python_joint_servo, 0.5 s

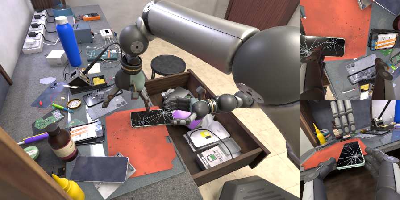R joints 62 -21 -80 72 -14 -5 159, 380 508 17, -1 100 -9, 99 -1 -17, 74, tips 0 -47 145, 23 45 147, 0 45 147, -23 45 147. L joints -5 137 -15 82 -74 40 -6, 388 676 92, 1 15 -99, 2 99 15, 126, tips 0 75 145, 23 -74 147, 0 -74 147, -23 -74 147. Torso joints 404. Camera -27 682 514, 70 -15 -70, -19 -98 2
right.servo_j([1.089, -0.365, -1.399, 1.258, -0.236, -0.093, 2.783])
right.gripper.move(0.074)
right.move_thumb(0.000, -0.047, 0.145)
right.move_index(0.023, 0.045, 0.147)
right.move_middle(0.000, 0.045, 0.147)
right.move_ring(-0.023, 0.045, 0.147)
left.servo_j([-0.096, 2.391, -0.254, 1.425, -1.300, 0.705, -0.103])
left.gripper.move(0.126)
left.move_thumb(0.000, 0.075, 0.145)
left.move_index(0.023, -0.074, 0.147)
left.move_middle(0.000, -0.074, 0.147)
left.move_ring(-0.023, -0.074, 0.147)
torso.move(0.404)

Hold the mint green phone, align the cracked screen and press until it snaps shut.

right.servo_j([1.112, -0.357, -1.455, 1.266, -0.178, -0.097, 2.688])
right.gripper.move(0.080)
right.move_thumb(0.000, -0.049, 0.145)
right.move_index(0.023, 0.048, 0.147)
right.move_middle(0.000, 0.048, 0.147)
right.move_ring(-0.023, 0.048, 0.147)
left.servo_j([-0.095, 2.389, -0.254, 1.427, -1.299, 0.702, -0.101])
left.move_thumb(0.000, 0.076, 0.145)
left.move_ring(-0.023, -0.073, 0.147)
torso.move(0.405)
